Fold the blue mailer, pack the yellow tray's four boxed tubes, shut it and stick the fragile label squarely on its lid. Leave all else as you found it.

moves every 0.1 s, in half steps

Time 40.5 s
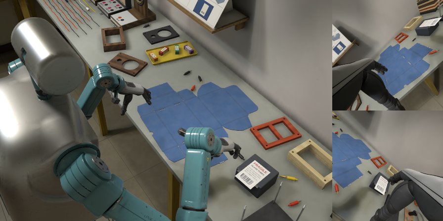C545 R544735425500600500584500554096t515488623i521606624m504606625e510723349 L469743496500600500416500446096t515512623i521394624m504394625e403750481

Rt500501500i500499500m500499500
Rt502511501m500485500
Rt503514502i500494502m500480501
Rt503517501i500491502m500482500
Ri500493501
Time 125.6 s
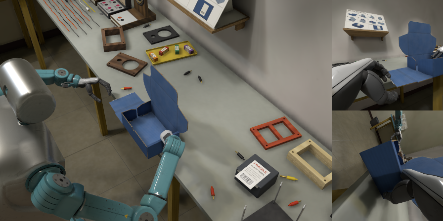C545 R508791487536587534448489585005t514548622i521568624m504569625e479768389 L422790561560566454421538451042t515482624i521425625m504425625e311750547

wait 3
R505544496
R505548496
hold
hold
R505552496
R505554496
R505556496
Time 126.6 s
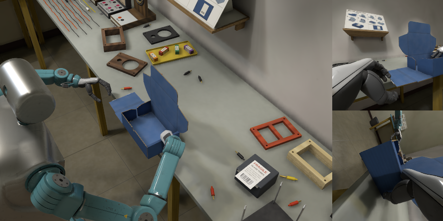C545 R508791487536587534448488585005t514548622i521567624m504569625e479768389 L422790561560566454421538451042t515482624i521425625m504425625e311749547

hold
hold
R504542497t502507497i500496499
R503534499t501502499i500499500m500499500
R503526502t500499500i500501500m500501500
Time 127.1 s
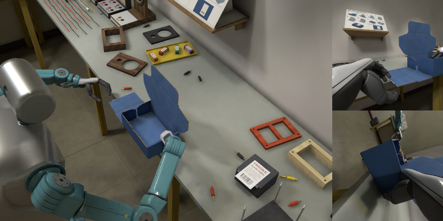C545 R507791487536587534448489585006t513547622i521567624m504569625e479768389 L422790561560566454421537451042t515482624i521425625m504425625e311750547

R503518502t500499500m500502500
R504510505t500499500i500502500m500502500
R503500504t500498500i500503500m500503500
R490476497498502495500t500492500i500506500m500506500
R477450487495502493500t501477501i500512501m500511500
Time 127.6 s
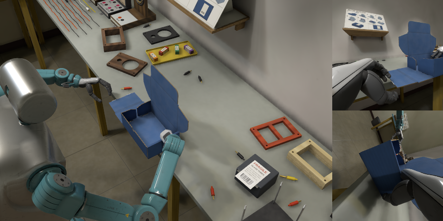C545 R508791487537587533447491584012t513544623i521571624m504572625e480768389 L423790561560566454421537451042t515482624i521425625m504425625e311749547

R463424480493502492500t501472502i500517501m500515500
R455416478491504495500t501472501i500519500m500517500
R443424496492504498500t501480500i500515500m500514500
R435442519492504502500i500507500m500507500
R428472547494504506500i500501500m500501500
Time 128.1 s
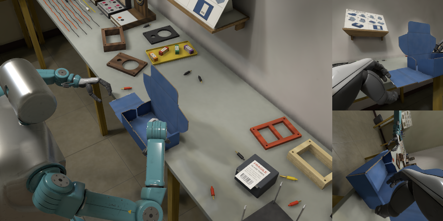C545 R494770485541588525450499587072t515508624i521596625m504595625e484761392 L423790561560566454421537451042t515482624i521425625m504425625e311749547

R431502562497504510500i500497500m500497500
R453536556497504510500t500499500i500496500m500496500
R480562539498502508500i500496500m500495500
R501578523i500496500
R508580514500500504500i500497500
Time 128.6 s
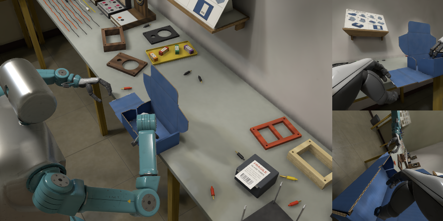C545 R484780497536591522452498588069t515506624i521590625m504589625e479765402 L423790561560566454421537451042t515482624i521425625m504425625e311749547

R509570509i500498500
R508558507
R505546503
R502536501
R501528498
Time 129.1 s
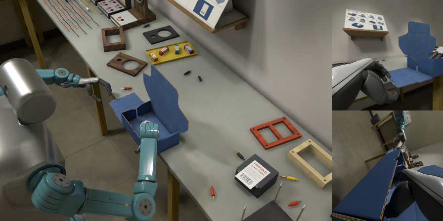C545 R485792499535591523453496588068t514505624i520587625m504589625e476770401 L422790561560566454421537451042t515482624i521425625m504425625e311749547

hold
R504526497496500503500t502501501
Rt503502501i502502500
R505526498i503502500 L503506502
Rt504502501 L504528497e502532488
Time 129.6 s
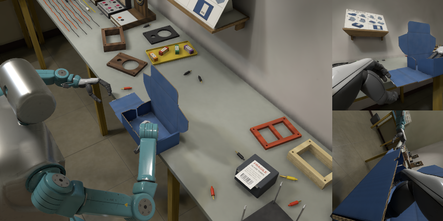C545 R485792499535591522453496588068t513505624i520587625m504589625e476770401 L422791561560566454421538451042t515482624i521425625m504425625e311750546

Rt504502501 L503554495
Rt505502501i503502501 L505572491500498500500
L510574485
Ri503503501 L523558471
Ri503503500 L529530464
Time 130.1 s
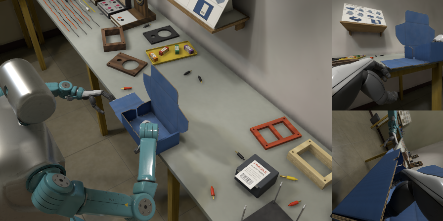C545 R485792499535591523453496588068t514505625i521587626m504589625e476770401 L424806556560566455422538451042t515482624i521425625m504425625e314764540

Rt504501500i502502500 L526494473501504503500
Rt502505500i501498500m500498500 L517464489501510503500
Rt502509500i500495500m500496500 L510442499503516502500
Rt502510500 L507430504503516502500e505442537
Rt502508500i501496500m500499500 L514426503505518503500
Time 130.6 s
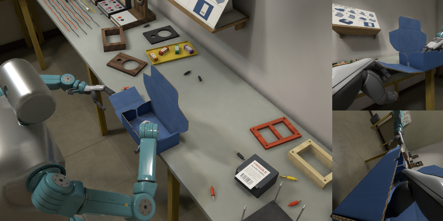C545 R485792499535591523453496588066t513505624i520587625m504585625e476770401 L428796553555567451417538459042t515482624i521425625m504425625e316756547

Rt502506500i501498500 L522428498507520504500
Rt503504500m500501500 L529430493510520503500
Rt503503501i502499501m500502500 L535432490511520504500
L543438488511522504500
Rt503502501i502500501 L550442484514522503500
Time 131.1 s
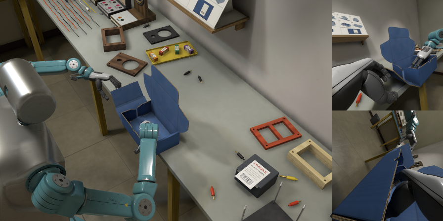C545 R485792499535591523453496588066t512506624i520587626m504587625e476770401 L435778550543574448410537478042t515482624i521425625m504425625e324748554

Ri502500500 L558450482517524503500
L563456478518526501500i499499500
Rt503501500 L567464473519528499500
Ri501501500 L568472469521526500500
L567482462522526498500
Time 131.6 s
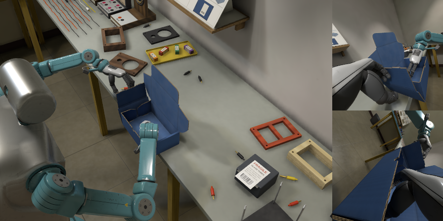C545 R485792499535591523453496588067t512505624i520586625m504587625e476770401 L450767544530583453408538507042t515482624i520426625m504425625e346752558

L563490457523526496500i501498500e582500500
L557500459523528495500e575498496
L552506465524526493500
L542516473525524491500
L534522480526524489500
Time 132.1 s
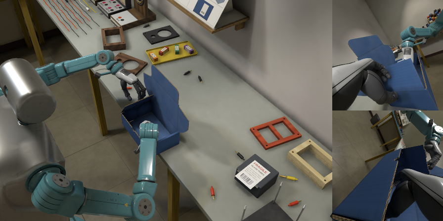C545 R485792499535591523453496588067t512505624i519587625m504587625e476770401 L464767534525590465415538537041t515482624i521427625m504425625e364752556

L528526486527524488500
L526528489526522487500i500496500
L523530495527520488500i500496501
L520530497527520488500i500496501
L518528501528520486500
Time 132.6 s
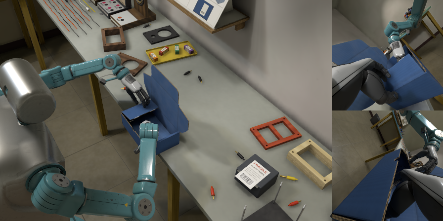C545 R485792499535591523453496588067t512506624i519587625m504587625e476770401 L470773532532593484431534564043t515482624i521423626m504425625e372754554

L514528503530518487500
L513528505530516487500
L511528504532516488500i500501500
L510526506531514490500i500502500
L509522505527510492500i500503500
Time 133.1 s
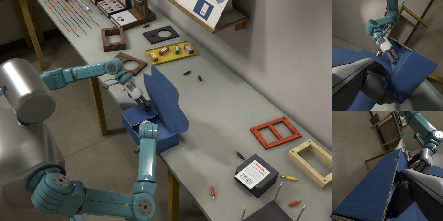C545 R485792499535591523453496588066t512506624i519587625m504587625e476770401 L473779533542591504445521581044t515482624i521422626m504425625e373755553

L507516504518506496500
Li499504499
hold
Li500504499
L502506505t500498500i500501500m500503500
L501516507505498498500t500496500i501500500m500505500
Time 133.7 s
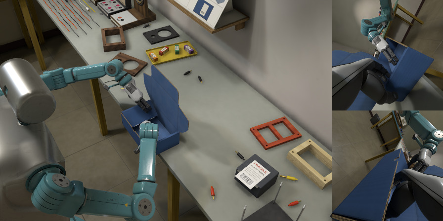C545 R485792499535591523453496588066t512506624i519587625m504587625e476770401 L473780533543590509447517583042t515482624i521423625m504426625e374755553

L501526510511496497500t500496500
L502532513511496497500t500496500m500499500
L503532515510498499500t500497500
L501528519510498499500t500497500i499500500
L501526519507498499500t500497500
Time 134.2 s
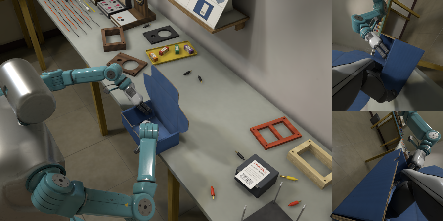C545 R485792499535591523453496588066t512506624i519587625m504587625e476770401 L473786536545587518446511583038t515476624i521422625m504425625e371757553

L501522519505498498500t500497500
L502520517505500498500t500497500m500501500
L501514514504500500500t500497500i501500500m501501500
Li501500500m501501499
Lt500498500m500501499
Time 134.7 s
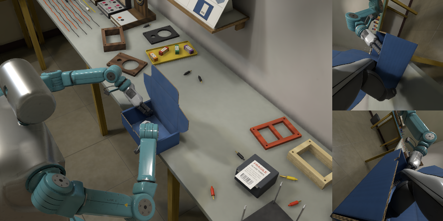C545 R485792499535591523453496588066t512506624i519587625m504587625e476770401 L473789539547586521446509584037t515472624i521418625m504421626e370758552

Lt500498500i500501500m500501499
Lt500498500i500501500m500501500
Lt500498500i500501500m500500501
Lt500498500i500501500
Li500501500m500501500
Li500501500
Lt500499499i500504500m500503499
Lt501489496i499511499m500507498
Lt502477491i499520498m501511498
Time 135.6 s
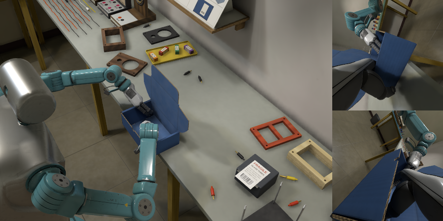C545 R485792499535591523453496588066t512506624i519587625m504587625e476770401 L473789539547586521446509584033t516466623i521417625m504418625e370758552

Lt503472487i499525496m501513497
Lt502481491
Lt502481491i500523496m500512498
hold
hold
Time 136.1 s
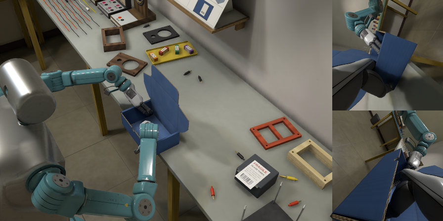C545 R485792499535591523453496588066t512506624i519587625m504587625e476770401 L474789539547586521446509584019t516456620i521422625m504423625e370758552

hold
Lt503478489i499521495m500512497
hold
hold
Lt502479489i500518495m501510497
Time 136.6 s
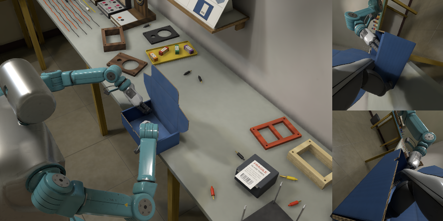C545 R485792499535591523453496588067t512505624i519587625m504587625e476770401 L473790540546586521446508584004t517451619i520433624m504431624e370758552

Lt502480489m501508498
hold
Lt503479489i500515496m500508498
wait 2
Lt503478488i499516495m500509497
hold
Lt502481490i499514496
Lt502486493i499511497m501507498
L504506500t501489495i500508498m501505499
Lt501491496i500506498m501504499
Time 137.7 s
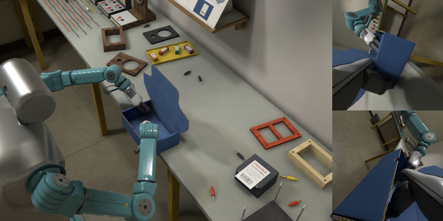C545 R485792499535591523453496588067t512505624i519587625m504587625e476770401 L473789540546586521446509584004t516451621i521433624m504431624e370758552

Lt501493497i500505499
L502508501t501494497i500504499m500503499
L502510501
L502514501
L502518501t501494498
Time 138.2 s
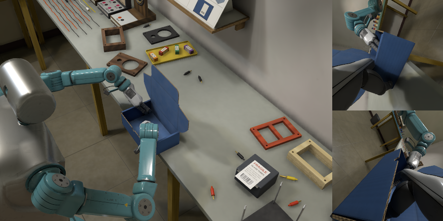C545 R485792499535591523453496588067t512506624i519587625m504587625e476770401 L473790540547586521446509584005t516452620i521432624m504431624e370758552

L501522503i500504499
L503524504
L503528504
L500532504
L500538504t501495498i500505499
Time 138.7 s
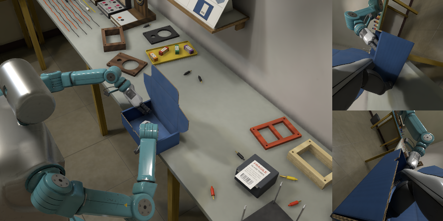C545 R485792499535591523453496588066t512506624i519587625m504587625e476770401 L473791540547586520446510583005t515452621i521433624m504431624e370759552

L500542504
Li500504499
L501538507503502502500
L501538507
hold
R504520500 L501536507t502491497i500506499m500504500
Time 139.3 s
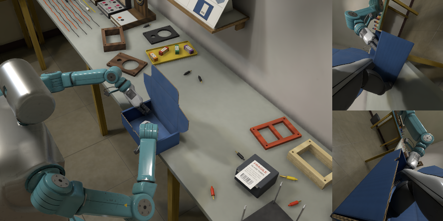C545 R485792499535591523453496588066t512506624i519587625m504587625e476770401 L473791540546587519446510583005t515453621i521433624m504432624e370759552

R504498497 L501528507t503485493i500510497m500506498e495500502
R500468496 L499518506t503484492i499511497
R490428490 L499506506t503483492i499511497m500507498
R481402480t500499500i501500500m500501500 L500498504
R483402472501506503500t500499500 L502498505i500512497
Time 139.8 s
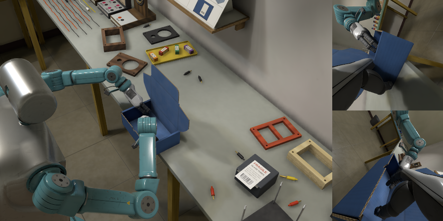C545 R483779496534591522453497588066t515506624i521588625m504587625e480765402 L473791540545587520446509584004t515452622i521434624m504433625e370758553

R494416469503514504500 L504498505
R513448468503524506500 L517500511
R529480468502534508500 L532500520
R538498468504538509500 L546502528
R540502469504538509500 L552502534
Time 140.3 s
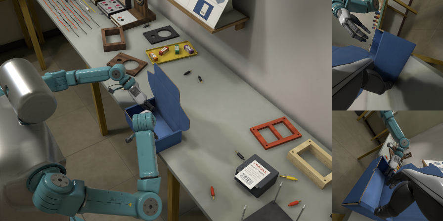C545 R487767488534593516475492596067t515506624i521588625m504588625e482762397 L479791544546586521446509584004t515452622i521434625m504432625e376757551

R540502469504538509500 L554500535500498500500
R539500471504538509500 L554500535
R540500469502538508500 L549502532501498498500
R540500469502538508500 L540502527
R540500469505538507500 L524502515t503482491i499512496m500508497
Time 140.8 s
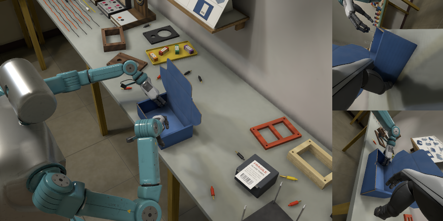C545 R497767479530595508510488599067t515506624i521588625m504588625e482763392 L492791552546586520446509583004t514453622i521434625m504432625e391752545

R538502468505538507500
R538500468505538507500 L499502502502498501500
R540500469502538508500
R540500469502536508500
R540500469504536509500
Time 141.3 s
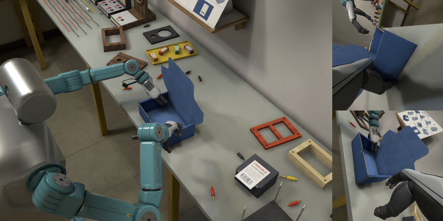C545 R507767471525597503544486589067t515506624i521588625m504588625e482764389 L493791553545587521445508583004t514453622i521434624m504432625e393752544

R538500468504538509500
R540498469505538507500
R540500469503538506500
R541500468502538508500
R540498469504538509500
